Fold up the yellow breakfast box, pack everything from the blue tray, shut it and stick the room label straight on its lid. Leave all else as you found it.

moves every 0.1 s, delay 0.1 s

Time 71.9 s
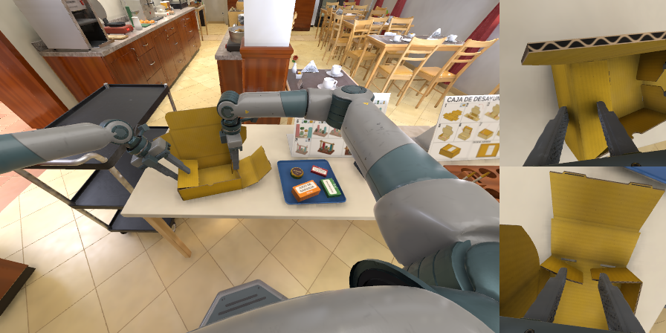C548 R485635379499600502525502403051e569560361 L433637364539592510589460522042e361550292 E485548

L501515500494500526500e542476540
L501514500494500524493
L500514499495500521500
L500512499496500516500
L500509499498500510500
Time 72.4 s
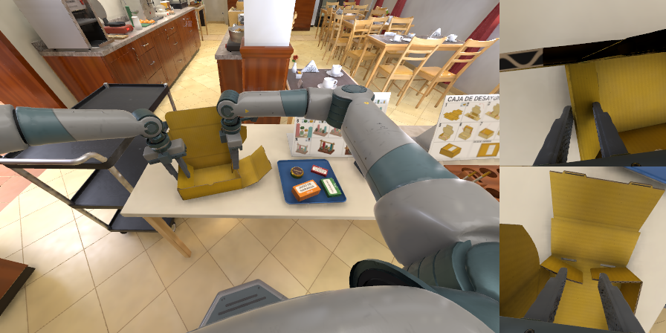C548 R485634379499600502525502403050e569560361 L432641363506600501597494524032e376540306 E485548

hold
hold
hold
L501501499
hold
L501501499501500500496
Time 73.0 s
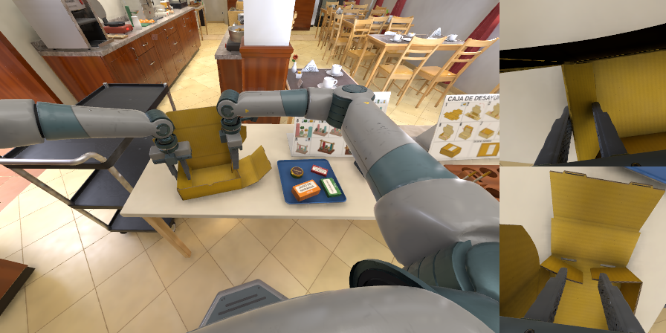C548 R485634378499600502525502403050e569560361 L432642363500600500597500524031e378540307 E485548

L500500497507500502500
L500499495514500504494
L500498493519500505500
R501504497 L500498492522500505500
R502486495 L500503494522500505500e492496493
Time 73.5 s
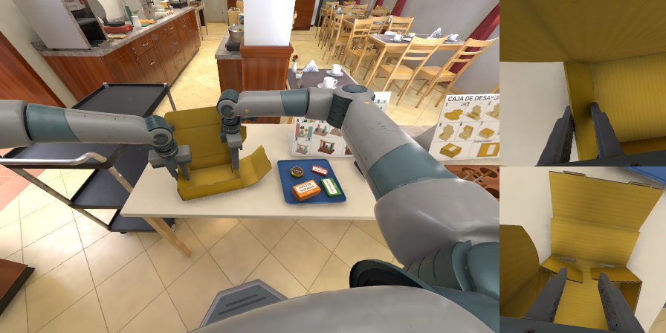C548 R485634378499600501526502403050e569560360 L432642362495598517597501524026e375537304 E485548

R502466492499499499495 L499508498521500505500
R500456485499492499500 L499513500521500505500
R498457480500484500496 L499516501520501505500
R491469479500477500500 L499518502520501505500
R484480485500474500495 L499517502519500505487
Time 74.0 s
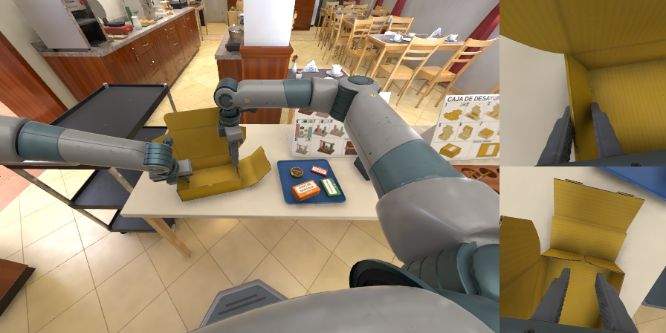C548 R485622373500600501538501407041e569553361 L431646362488589545597500524027e373542303 E485548

R474490493499473500500 L499512502515500503500
R467497499499473499496 L498505500509500502474
R462501504500473500500 L497501499
R462502506500474500500 L496498499
R472502505501481500500 Le499498499
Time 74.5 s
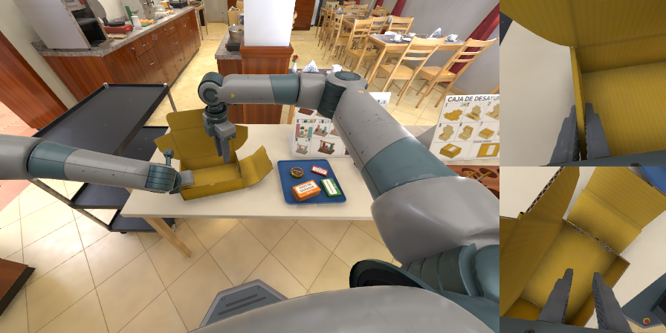C548 R473620372500600500568500427032e557552361 L431648362486582555597500524009e372548302 E485548

hold
R494500500
hold
L501499499
hold
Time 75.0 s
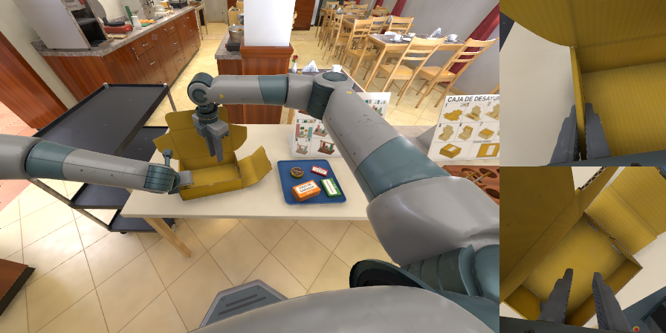C548 R469621373500600501575500434032e553552361 L430648362486582556597501524008e372548302 E485548

hold
hold
hold
L500499498
hold
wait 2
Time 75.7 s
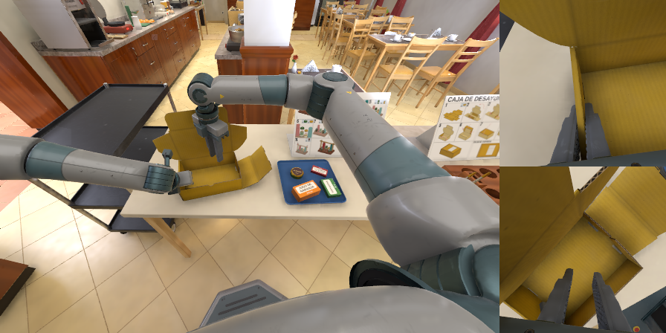C548 R469621373500600501575500434032e553552361 L430648362486582556597500524008e371548302 E485548

hold
R488501501500491500495
R475502502500483500490
R463503500500476500500
R459503498500474500496
R458503496500473500500
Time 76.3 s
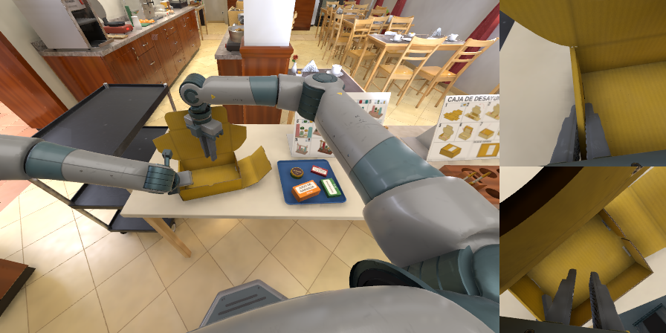C548 R460622373500600500587500450018e544553360 L430648362486582555597500524008e371548302 E485548

R458503495500473501495
R458503494500473501500
R458504493501473501496
R458503493501473501500
R459504493501473500500
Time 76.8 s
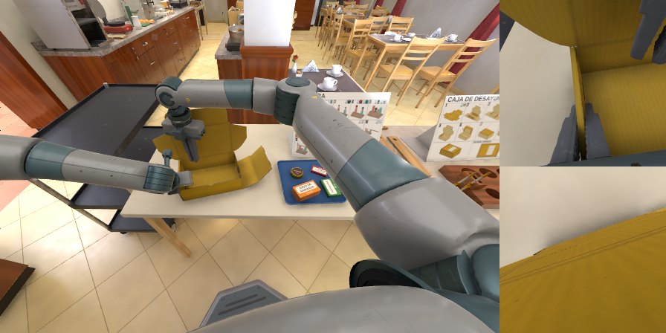C548 R443624371500600500599500484007e527554356 L430648362486582555597500524008e372548302 E485548

R460506494501473500500
R464509494500474500493
R471513495500476501500
R480517495500480501500
R489521497501487501500
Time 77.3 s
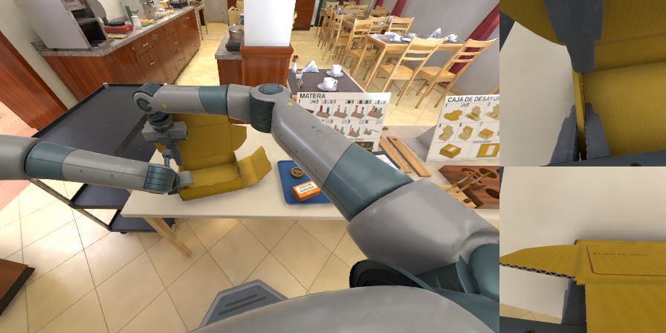C548 R430628370500600499598500518000e513557351 L430648362486582555597500524008e372548302 E485548

R496523498
R500523499
R501521499
R501522499
R501525499
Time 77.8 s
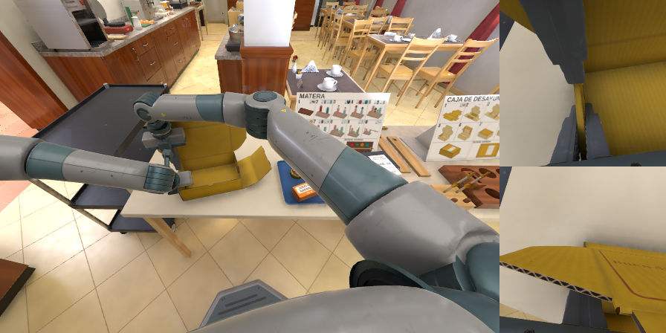C548 R428633370499600500597500524000e511560351 L430649363486582555597500524008e371548303 E485548

R501526499
hold
L501498500500500500509
hold
hold
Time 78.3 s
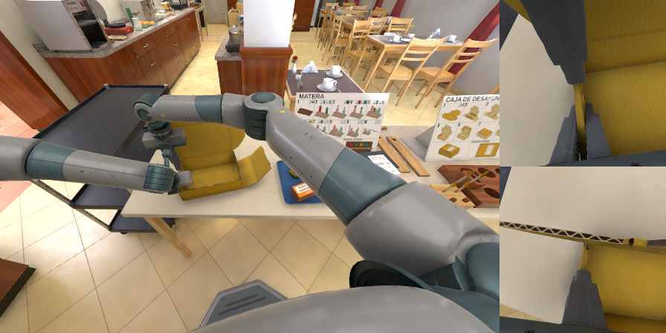C548 R428633371500600500597500524000e510560351 L429648363486582556597500524009e371548303 E485548

hold
hold
hold
hold
hold
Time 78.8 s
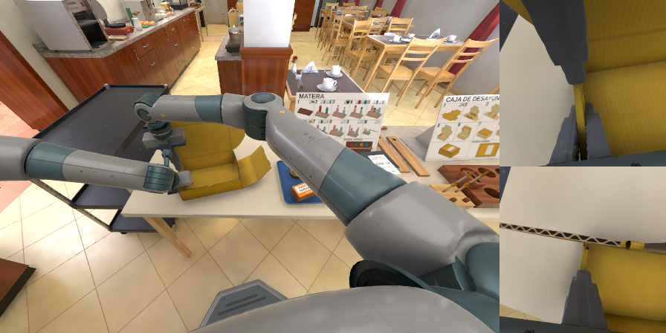C548 R428633371500600500597500524000e510560351 L429648363486582556597500524010e370548303 E485548

hold
hold
hold
hold
R501509499
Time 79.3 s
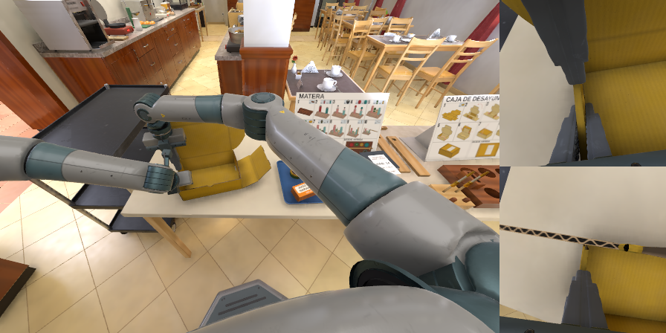C548 R428633371500600500597500524000e510560351 L429648363486582556597500524010e370548303 E485548

R501497499 L501499500500500500490
R501495499
hold
R501495498
hold
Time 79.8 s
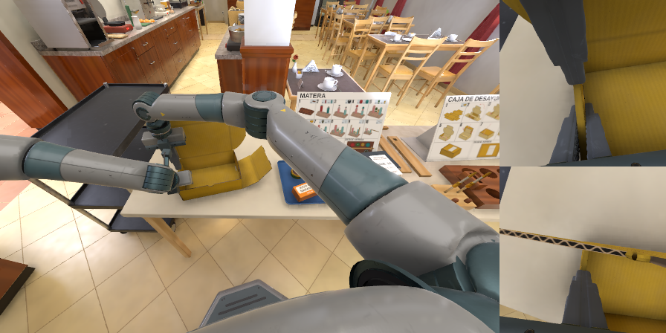C548 R429632369500600500597500524000e512559350 L430648362486582556597500524009e371548301 E485548

hold
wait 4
R502499499
L502500499
R503500499
hold
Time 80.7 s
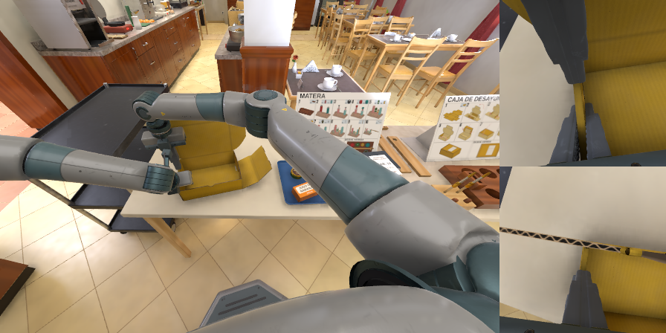C548 R429632369500600500597500524000e512559350 L430648362486582556597500524009e371548302 E485548

hold
hold
R501499499
hold
L501499500500500500509
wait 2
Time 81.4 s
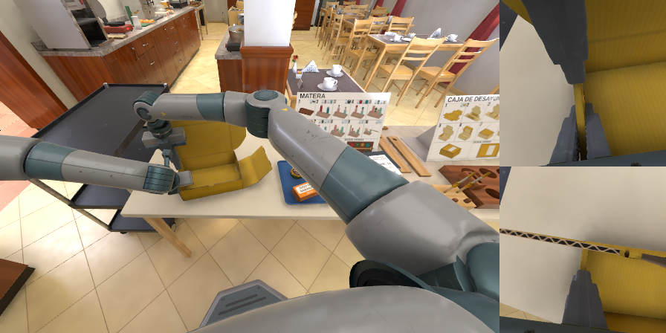C548 R429632369500600500597500524000e512559350 L430648362486582556597500524009e371548302 E485548

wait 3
R501501500
R501505500
R501510499
R501515499
R501519499
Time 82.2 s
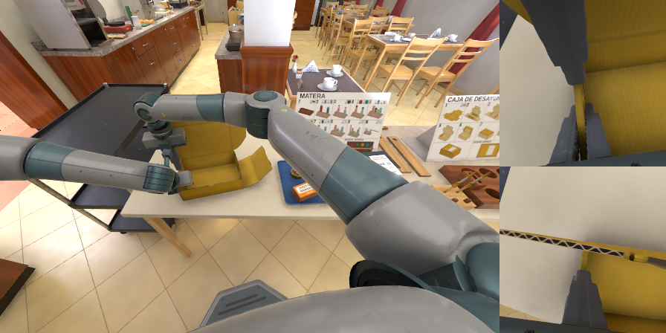C548 R429633370500600500597500524000e512560350 L430648362486582556597500524010e371548302 E485548

R501522499
R502524499
hold
hold
L501500500
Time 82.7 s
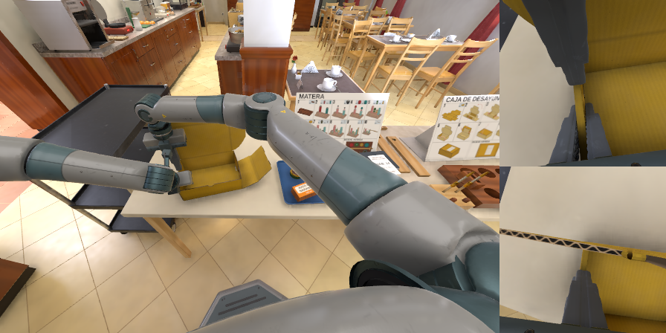C548 R428633371499600501597501524000e511560351 L430648363486582556597500524010e370549303 E485548

hold
hold
hold
R502510499
R503497499
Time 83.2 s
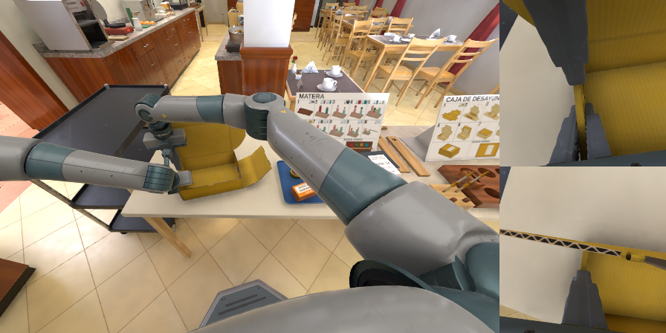C548 R428633371499600500597501524000e511560351 L430648363486582556597500524010e371548303 E485548

R513482500
R527468500500500501500
R546462502
R560465502500500502500 L502498498500500501504
R569475505
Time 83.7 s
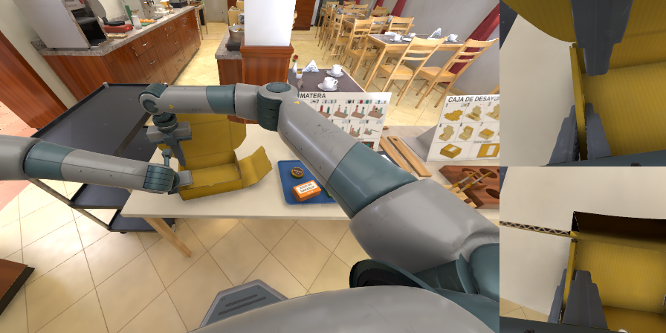C548 R439624370498600501597501524000e525554355 L430648362486582556597500524010e372548302 E485548

R572482507499500501500
R573487509498499501500
R574490510
R574491511499500501500
R575492512499500501500
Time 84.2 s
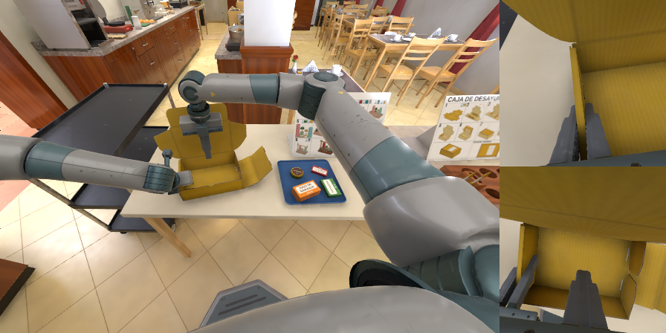C548 R467619374497600500597503524000e553552361 L430648362486582556597500524009e371548302 E485548

R574492512
R574493512499500501500
R573494512499500501500
R573495512499500501500
R573498512499500501500
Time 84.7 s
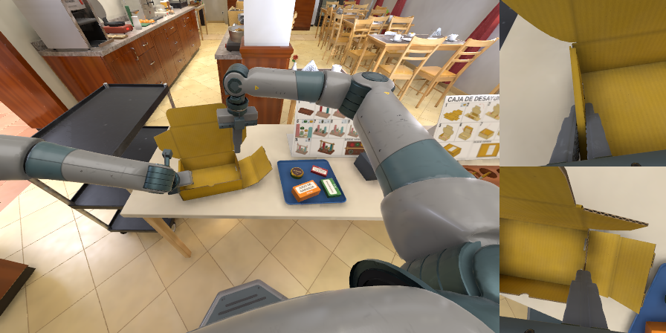C548 R495616379494600499597506524000e581552358 L430648362486582556597500524009e371548302 E485548

R573501512499500501500e563503481
R572507512e560505479
R570514512500500501500e557506477
R561528512500500501500
R550540512500500501500
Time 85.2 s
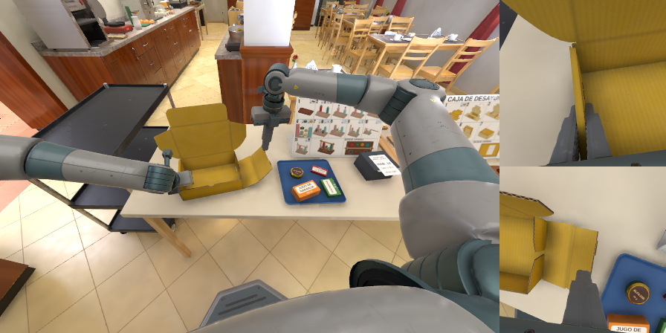C548 R522620384492600499597508524000e605554350 L430648362486582556597500524009e371548302 E485548

R534547509499500501500
R522545507
R511532504
hold
hold
